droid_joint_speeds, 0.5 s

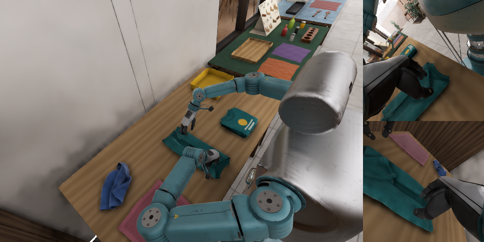R joints 79 22 -86 67 103 -54 -50, 548 -47 883, 0 0 -100, 11 99 0, 35, tips 16 22 124, 21 72 126, 4 72 126. L joints 78 45 -96 123 83 -47 -25, 326 66 891, 0 0 -100, 15 99 0, 36, tips 15 -22 124, 21 -72 125, 5 -73 125. Torso joints 319. Base. Camera 122 459 1719, 45 -48 -75, -78 -62 -7

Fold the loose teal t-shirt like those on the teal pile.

[0.04, 0.08, -0.06, 0.08, -0.21, 0.20, 0.52, 0.64, 0.000, 0.000, 0.000, 0.000, 0.000, 0.000, 0.000, 0.000, 0.000, -0.02, 0.03, 0.10, -0.20, -0.17, 0.07, 0.40, 0.68, 0.000, -0.003, -0.001, 0.000, 0.001, 0.000, 0.000, 0.004, 0.000, 0.000, 0.000, 0.000, 0.000]
